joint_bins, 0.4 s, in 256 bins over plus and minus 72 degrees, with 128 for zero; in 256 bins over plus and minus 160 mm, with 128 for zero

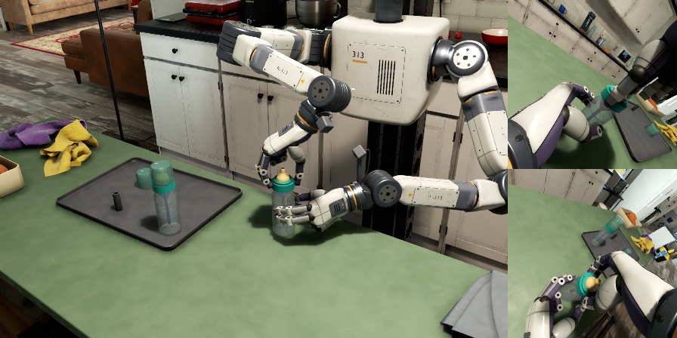R joints 105 9 -104 86 79 -104 132, 571 -39 135, 1 0 -100, 53 -85 0, 45, tips 14 14 125, 24 74 125, 6 73 125, -10 42 56, -22 42 51. L joints 32 31 -49 105 36 -24 90, 569 -31 69, 8 -96 -26, -100 -8 0, 47, tips 15 -17 124, 24 -78 126, 6 -79 126, -10 -43 56, -22 -41 51. Torso joints 619. Base. Camera 1406 463 686, -73 -50 -47, -55 84 -5

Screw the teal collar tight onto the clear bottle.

133 115 113 102 161 122 160 79 129 129 128 128 128 128 128 128 128 127 129 128 128 128 128 128 128 128 128 128 128 128 84 128 128 128 128 128 128 128 129 127 128 128 128 128 128 128 129 128 128 128
